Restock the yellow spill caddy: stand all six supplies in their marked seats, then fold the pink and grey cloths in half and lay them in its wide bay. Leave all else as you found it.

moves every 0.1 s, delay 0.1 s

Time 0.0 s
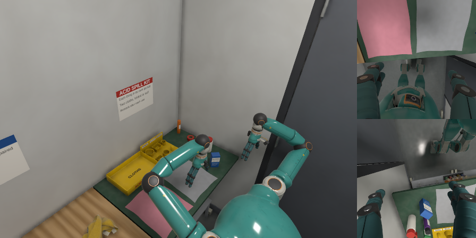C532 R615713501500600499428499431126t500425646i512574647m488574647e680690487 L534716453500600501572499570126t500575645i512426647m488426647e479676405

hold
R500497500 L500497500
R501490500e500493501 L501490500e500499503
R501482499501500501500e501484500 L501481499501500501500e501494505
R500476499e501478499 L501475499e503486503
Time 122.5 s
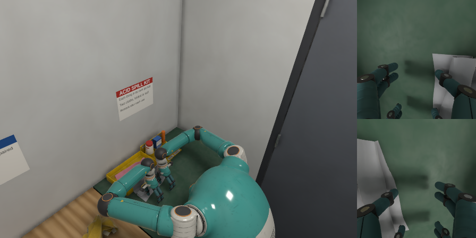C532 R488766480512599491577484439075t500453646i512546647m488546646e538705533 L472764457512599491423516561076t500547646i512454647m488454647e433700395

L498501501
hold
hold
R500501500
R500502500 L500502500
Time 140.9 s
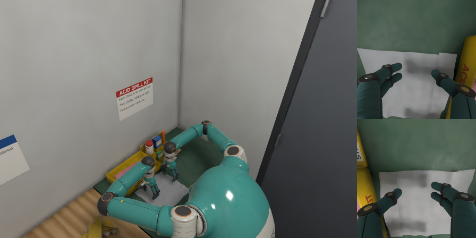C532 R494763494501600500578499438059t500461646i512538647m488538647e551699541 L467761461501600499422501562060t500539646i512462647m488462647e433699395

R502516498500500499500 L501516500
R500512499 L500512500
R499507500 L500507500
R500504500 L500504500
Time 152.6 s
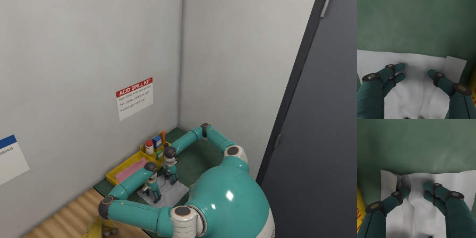C532 R495770493501600500578499438030t500475645i512521647m488522646e551704540 L470768460500600500422500562046t500532646i512469646m488469647e433704394

hold
Rm500499500
L499503501
Li500501501
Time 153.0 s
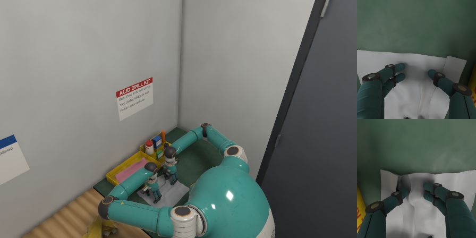C532 R495770493501600500578499438029t500475646i512521647m488521646e551704540 L470768459500600501422499562046t500532646i512469646m488469646e433704394

hold
Ri500499500
Rt500501500
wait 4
L500502500
Rt500502499m500498500 Lt500495500i500506500m500505500
Rt500506498i500495499m500495499
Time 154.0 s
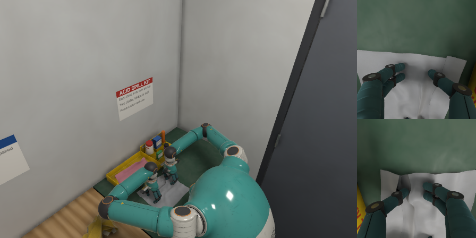C532 R495770493501600500578499438029t500475646i512521646m488521646e551704540 L470768459500600500422499562046t500532646i512469647m488469647e433704394

Rt500510497i500492498m500492498 L499502501t500495500m500505500
R499502501t500512496i500490497m500491497 Lt500495500i500506500m500505500
Rt500509497i500490497m500493498 Lt500495500i500501500m500505500
R499502501t500506498i500492498m500494499 Lt500495500m500505500
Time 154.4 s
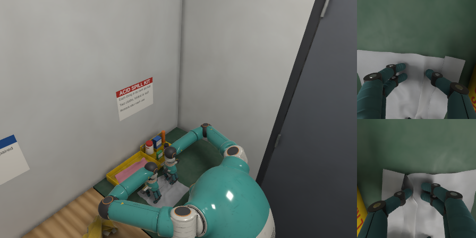C532 R495771493501600500578499438013t500484643i512516645m488514644e551704540 L470768459500600500422499562037t500527646i512470647m488474647e433704394

Rt500504499 L499502501t500495500m500505500
R500502500t500503500i500496500m500496500 Lt500495500i500501500m500505500
Rt500503500i500497500m500496500 Lt500495500m500505500
R500502500t500503500i500497500 Lt500494500m500505500
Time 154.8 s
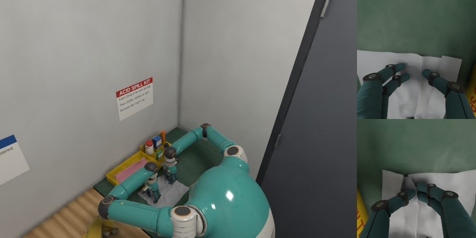C532 R495771493500600500578499438002t500490641i512508643m488509644e551704540 L470768460499600501422499562030t500521646i512469647m488480647e433704394

Rt500504499i500496499m500496499 Lt500494500m500505500
Rt500505499m500495499 Lt500494500m500505500
Ri500495499 Lt500494500m500505500
Lt500494500m500505500
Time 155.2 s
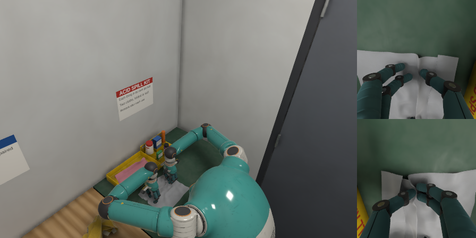C532 R495771493500600500578500438000t500490642i512508644m488507644e551704540 L470768460499600501422499562021t500515646i512469647m488485647e433704394

Rt500506498m500495499 Lt500493500m500506500
Ri500494499 Lt500498499m500506500
Ri500494498 Lm500506500
R500502501m500494498 Lm500506500
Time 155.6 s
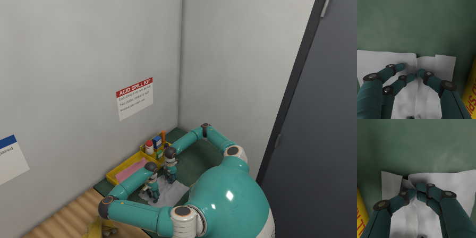C532 R495771493500600500578500438000t500491643i512507645m488507645e551704540 L470768460499600501422498562014t500511647i512469647m488492647e433704394

Rt500507498i500494498 Lm500506500
Lt500498499i500501500m500502499
Rt500507497i500494498 Lt500493497i500505499m500505497
Rt500507497i500493498m500494498 Lt500488495i500509498m500508495
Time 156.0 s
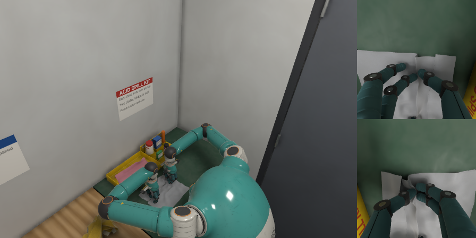C532 R495771493500600500578500438000t500491643i512507645m488507645e551704540 L470768459499600501422499562011t500511645i512471647m488495647e433704394

R500502500 Lt500488494i500511497m500510495
Lt500489495i500509498
Rt500508497m500494498
L499502500
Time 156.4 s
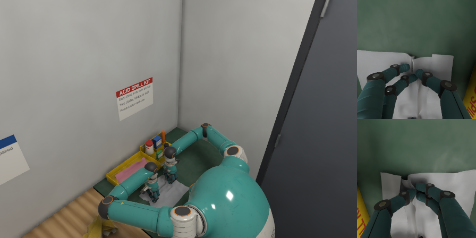C532 R495771493500600500578500438000t500491643i512507645m488506645e551704540 L470768460499600501422499562002t500507644i512480644m488496646e433704394

Ri500493497 Lt500490496i500502500
Rm500493497
Ri500492497 Lm500511496
Lt500490495m500512495
hold
R500502500
R500497500 L500497500
R500492500 L500492500
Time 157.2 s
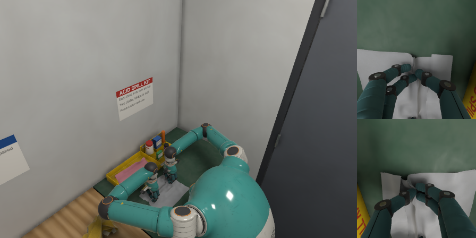C532 R495770493500600500578500438000t500491643i512506645m488506645e551704540 L470768460499600501422499562001t500506644i512482645m488495646e433704394

R500487501t500506497m500495498 L500486501i500502499
R500484500t500505498i500496498m500496499 L500484500t500490495
R500485500 L500486500i500501500
R500489500 L500489500
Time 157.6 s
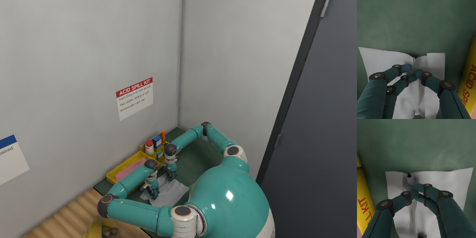C532 R495764493500600500578500438000t500496642i512502644m488502644e551701540 L470762460499600501422499562000t500506644i512483644m488495647e433701394

R500495500t500498504i500500503m500500503
R500499500501500500500i500502503m500502503 Lt500490495m500513495
Rt500500503
Rt500503499i500497499m500498499 L500500500
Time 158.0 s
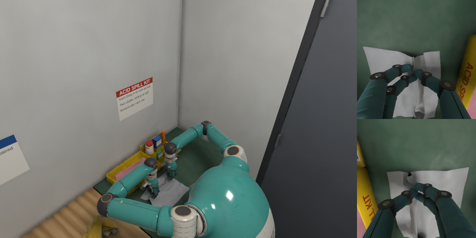C532 R495762493500600500578500438000t500494645i512504647m488504647e551700541 L470760460499600501422499562000t500506644i512483644m488495647e433699394

R500500500t500500499i500499499m500499499 Lt500489495i500501500
hold
Rt500501499i500499499
Rt500503499i500498499m500498499 Li500501500
R501500501t500499500i500501500m500501500 Lt500489495m500514495
R504500502t500484503i500516502m500516502
R507499502t500468503i500534502m500530502 Li500501500m500514494
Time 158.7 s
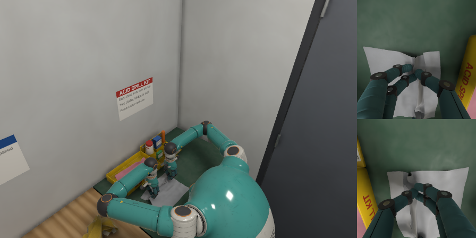C532 R495762493500600501578500438000t500495644i512504646m488504646e551700541 L470760460499600501422499562000t500505644i512484644m488495647e433699394

R508499502500500501500t500466501i500538500m500534501 Lt500488495m500514494
R507499502t500474499
R505499502t500484498i500516498m500519498 Lt500488494i500502499m500515493
R503499502 Lt500488494
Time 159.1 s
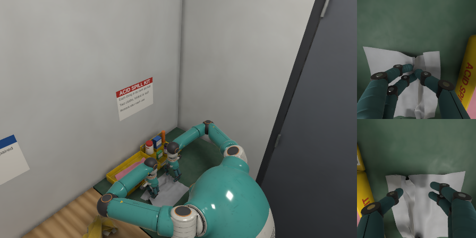C532 R498762494499600500578501438060t500460647i512540648m488536648e554699542 L470760460499600501422499562000t500505645i512485644m488495648e433699394

hold
Li500501500
hold
Lt500488494
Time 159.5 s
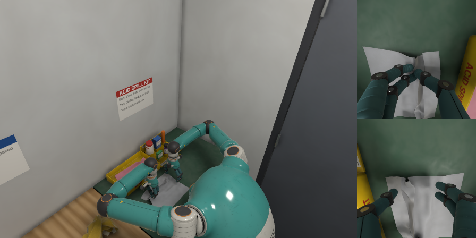C532 R499762495500600500578501438078t500452646i512547647m488547647e555699542 L470760460499600501422499562000t500504645i512486644m488495648e433699394

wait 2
R501505499
R501510499501500501500
R501513499
R501512499500500500500
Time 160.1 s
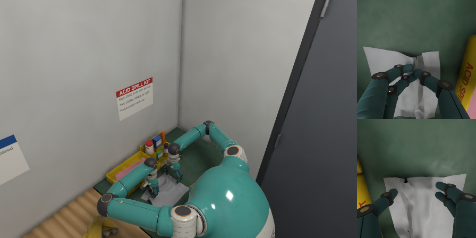C532 R499764494499600501578502438078t500452646i512547647m488547647e555700542 L470760460499600501422499562000t500504645i512486644m488495648e433699394

R502511498
R502509498
R502505499
hold
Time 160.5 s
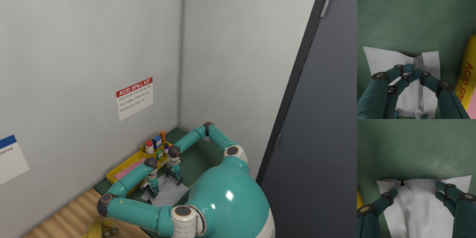C532 R500769494499600501578501438078t500452646i512547647m488547647e555703542 L470760460499600501422499562000t500504645i512486644m488495648e433699394

R500500500
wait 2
R500501500
R500502500
R500503500
R500503500
